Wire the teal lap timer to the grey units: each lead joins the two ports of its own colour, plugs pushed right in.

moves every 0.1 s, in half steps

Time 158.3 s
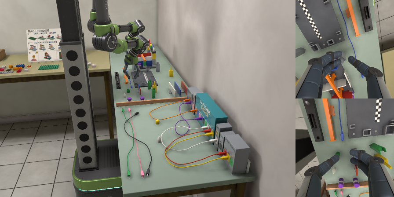C527 R472662654500600500599500515025t500478646i512520647m488521647e444586586 L464653746499600499404499528015t500517645i512484646m488485647e415585687

B497509502
hold
hold
hold
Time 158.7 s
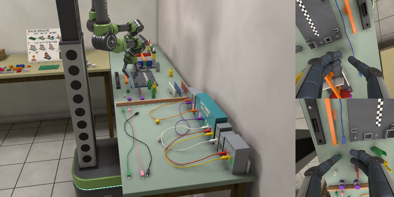C527 R471662656500600500599500515025t500478646i512520647m488521647e443586588 L463652748499600500404499527015t500517645i512484646m488485647e414585689

hold
hold
hold
hold
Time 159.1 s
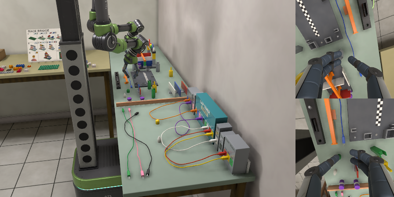C527 R471662656500600500599500515025t500478646i512520647m488521647e443586588 L463652748499600500404499527015t500517645i512484646m488485647e414585689

hold
hold
R499502498 L496500508502498499500t500505500i500495500m500495500
R499504498 L491500520502494499500
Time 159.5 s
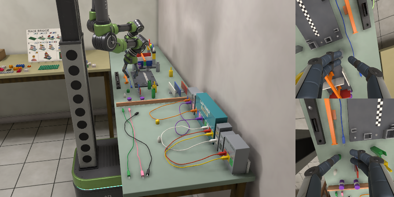C527 R471662656500600500599500515025t500478646i512520647m488521647e443586588 L463652748499600500404499527017t500517645i512484646m488484647e414585689

R499510498 L484502544502488499500
R499514498 L477504567502482499500
R498520497 L470506591500478500500
R498524497 L466508604500474500500
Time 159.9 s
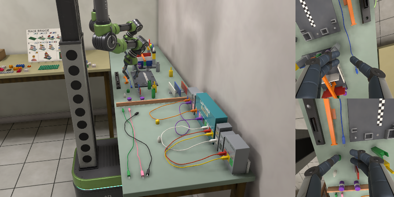C527 R471664656500600500599500515025t500478646i512520647m488521647e443586589 L460653757500600500402500519025t500521645i512480647m488480647e419586691

R498526497 L463510614498472501500
R499526498 L463516614500470500500
R498528497 L463530611501470502500
R498526497 L464548603503472500500
